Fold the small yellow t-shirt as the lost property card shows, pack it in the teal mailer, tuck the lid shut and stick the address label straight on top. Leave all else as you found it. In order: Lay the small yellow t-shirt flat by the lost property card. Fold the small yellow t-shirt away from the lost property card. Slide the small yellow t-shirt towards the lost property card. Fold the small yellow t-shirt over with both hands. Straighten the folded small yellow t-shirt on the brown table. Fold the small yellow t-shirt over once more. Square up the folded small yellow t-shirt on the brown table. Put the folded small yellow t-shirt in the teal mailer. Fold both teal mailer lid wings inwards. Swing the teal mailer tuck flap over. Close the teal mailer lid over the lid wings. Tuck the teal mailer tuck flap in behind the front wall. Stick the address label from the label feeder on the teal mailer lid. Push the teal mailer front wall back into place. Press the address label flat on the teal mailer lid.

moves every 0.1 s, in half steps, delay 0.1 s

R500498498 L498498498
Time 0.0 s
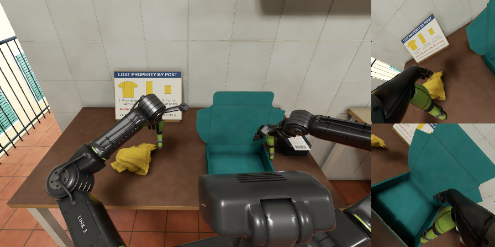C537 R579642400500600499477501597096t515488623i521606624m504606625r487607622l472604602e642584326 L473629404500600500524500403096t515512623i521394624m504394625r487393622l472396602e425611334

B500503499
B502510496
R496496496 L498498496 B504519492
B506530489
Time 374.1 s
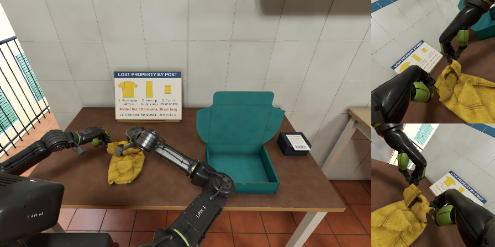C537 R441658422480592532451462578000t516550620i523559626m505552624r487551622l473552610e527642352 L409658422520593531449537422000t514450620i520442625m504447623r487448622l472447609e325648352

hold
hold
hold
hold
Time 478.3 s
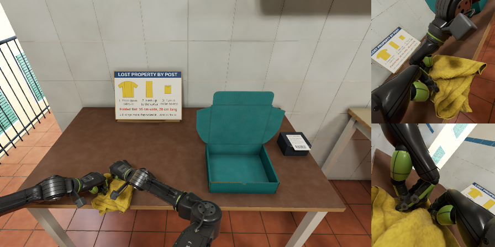C537 R420689401463587532434451557000t514550621i522552626m503548625r487547622l472549609e516649329 L413688380510598515445518418000t515443617i521457622m506450624r487453622l473451609e324652325

R502516478 L500508478
R500516482 L500508482
R500516486 L498508486
R501516490
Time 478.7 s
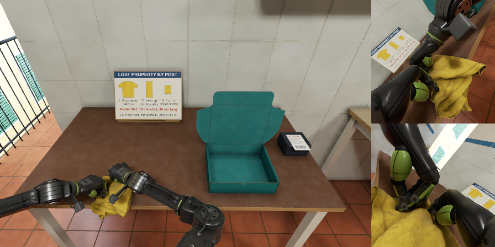C537 R420689397463587532434451557000t514550621i522552626m503548625r487547622l472549609e517652327 L413688376510598515445519418000t515443617i521457622m506450624r487453622l473451609e323652324

hold
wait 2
R501516492 L499508492
R501516488 L501508490
R500514484 L500506486
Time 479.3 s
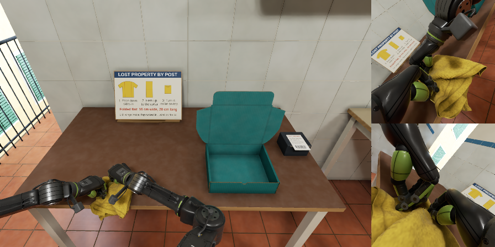C537 R420689396463587532434451557000t514550621i522552626m503548625r487547622l472549609e518653327 L413688375510598515445518418000t515443617i521457622m506450624r487453622l473451609e322652324

R500514482 L500506482
R502514482 L500506480
R502514482 L500506482
R500514484 L498506486
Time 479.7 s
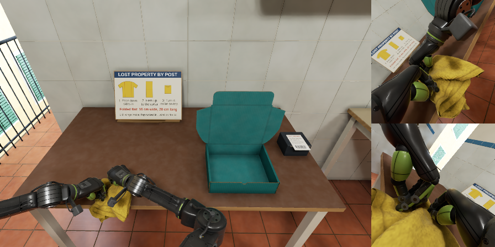C537 R420689393463587532434452557000t514550621i522552626m503548625r487547622l472549609e519654325 L413688373510598515445518418000t515443617i521457622m506450624r487453622l473451609e322653323

R501514488 L499506488
hold
hold
hold
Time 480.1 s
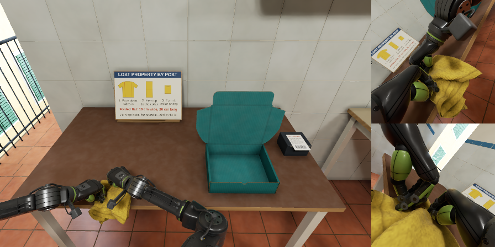C537 R420689391463587532434451557000t514550621i522552626m503548625r487547622l472549609e520655325 L413688371510598515445518418000t515443617i521457622m506450624r487453622l473451609e321653323

hold
L500494496500498500500
L497482494502498498500
L496470496506498495500
L496462498509496493500
L496460496517494490500t504488493i498509495m499506496r500496500l499496500
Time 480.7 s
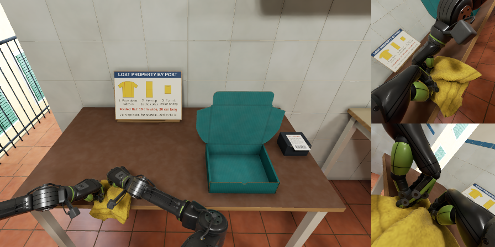C537 R420689391463587532434451557000t514550621i522552626m503548625r487547622l472549609e520655325 L413685370511598517447520418000t515443617i521457622m506450625r487453622l473451609e320652322

L495462494525494487500t501506503i499496501m499499499r500492500l499494500
L493464493526494485500t500530507i500477503m499483500r500480500l500483501
L493468493526494483500t501522508i500486503m500491501r500492500l502493500
L493472493528494483500t501534508i501481503m500482502r500485500l501484500
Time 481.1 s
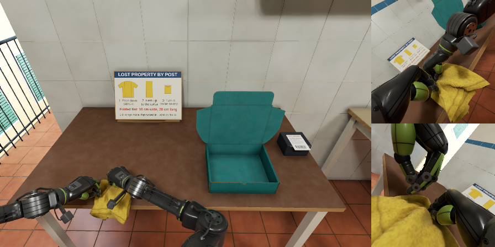C537 R420689391463587532434452557000t514550621i522552626m503548625r487547622l472549609e520655325 L412677370519593533453538420000t514443616i521454622m504448624r487445622l472444610e317654319

L495476492526494485500t500528509i502483506m500490503r500497500l500495499e487522475
L497480492525494487500t500540508i503477506m500482503r500487500l499487500e490522479
L497484492521494488500t499529508i502481507m500491503r501500500l500499500e494524479
L497490494517496490500t499540507i503471506m500485502r500489500l500488500e496522480
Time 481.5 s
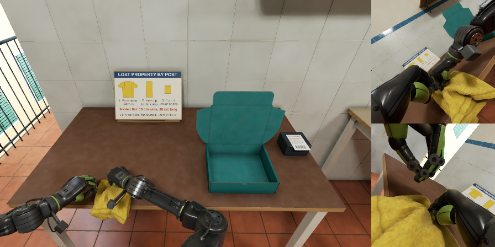C537 R420689391463587532434451557000t514550621i522552626m503548625r487547622l472549609e520655325 L411671370527582551461558428000t514445615i521452621m503442623r487433622l472431609e314658313

L498494496513496492500t500523500i500479501m500483500r500487500l500485499
Lt501517500i499483499r500487500
Lt501509501r500491499
hold
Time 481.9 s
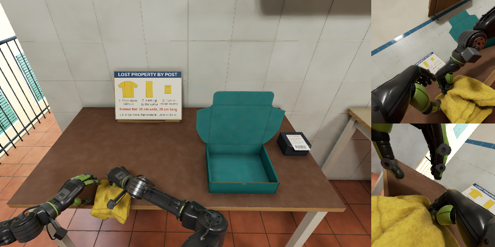C537 R420689391463587532434452557000t514550621i522552626m503548625r487547622l472549609e520655325 L410669369530575559467566433055t513488623i523418627m503419626r487419622l472415609e313662310

Li499500500
Li499500500
Lt501500501i499501499m501500500
hold
R502514500 B498500500
R502514504 B496500500
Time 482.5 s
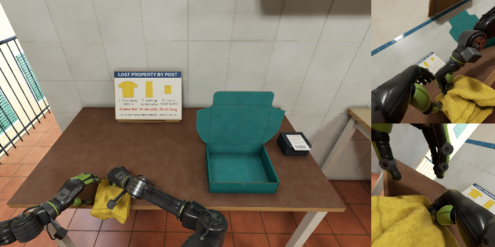C537 R420689391463587532434452557000t514550621i522552626m503548625r487547622l472549609e520655325 L410669369530575559467566433061t514491624i521416626m504415626r487415621l472413609e313662310

R503514508 B494500500
R501514512 B492501500
R504514516 B490501500
R502514520 L500498498 B488501500
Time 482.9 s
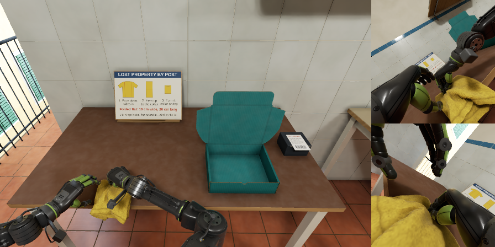C537 R420689391463587532434452557000t514550621i522552626m503548625r487547622l472549609e519654323 L410669367530575559467566433061t514491624i521416625m504415626r487415621l472413609e313662308

R502514522 B487501501
R505514524 B486501501
R503514526 B485500500
R501514526 B485501500
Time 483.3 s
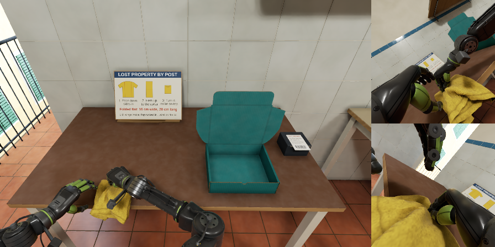C537 R420689391463588532434452557000t514550621i522552626m503548625r487547622l472549609e516650320 L410669362529575559467566433061t514491624i521416625m504415626r487415621l472413609e313662302

R503514526 B485501500
R503514526 B485501500
R503514526 B485501500
R503514524 B486501501
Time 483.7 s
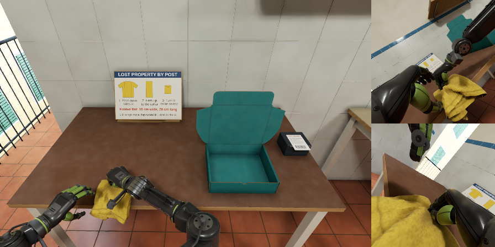C537 R420689391463588532434452557000t514550621i522552626m503548625r487547622l472549609e512645317 L409669355530575559467566433061t514491624i521416625m504415626r487415621l472413609e312662296

R502514522e479470514 B487500501
R502514520e479478512 B488500500
R502514518e485500506 B489501500
R504514514 B491501500
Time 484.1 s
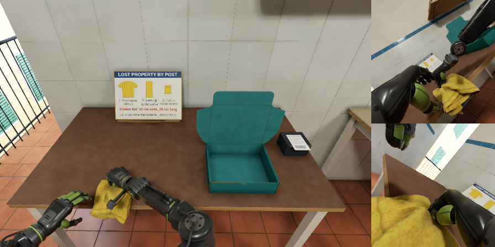C537 R420689391463588532434452557000t514550621i522552626m503548625r487547622l472549609e508639314 L409669349529575559467566433061t514491624i521416625m504415626r487415621l472413609e312662290

R503514510 B494500500
R501514506 B496500500
B497500500
R502514498
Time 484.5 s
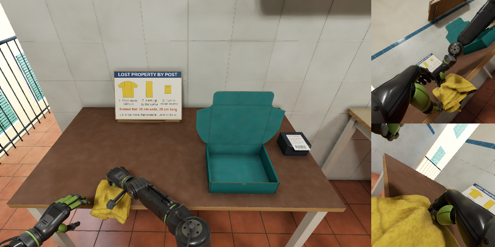C537 R420689391463588531434452557000t514550621i522552626m503548625r487547622l472549609e506642311 L409669346529575559467566433061t514491624i521416625m504415626r487415621l472413609e312662287

hold
hold
R500498500500500500500
Lt501503500i500496500m500497500r500497500l500496500
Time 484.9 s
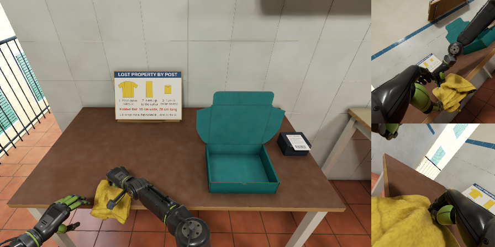C537 R420689391463588532434452557000t514550621i522552626m503548625r487547622l472549609e506642311 L409669345529575559467566433061t514491624i521416625m504415626r487415621l472413609e312662286

L502502498506500497500
R502502496 L503508494511498495500t500504500i500495500m500496500r500496500l501497500
L503518492517498492500t500508500i500492500m500492500r500492500l500494498
L505524491521498490500t500505500i500496500m500496500r500496500l500497499
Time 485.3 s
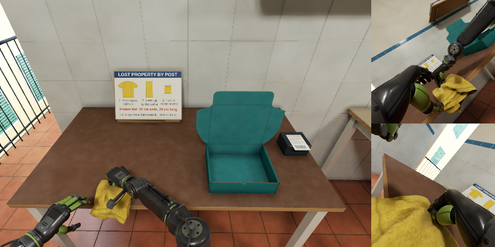C537 R420689391463587532434451557000t514550621i522551626m503548625r487547622l472549609e506642311 L409670345530572562469569435067t515494624i521412626m504412626r487412621l472409609e312665285

L505530491525498487500t500513500i499491501m500488500r500488500l500492496
L505536491527498487500t500505500i499495500m500495500r500495500l500496498
L503542494527498489500t500511498i500489498m500488499r500488500l500492496e513552452
L504544496527496489500r500493500e517548456
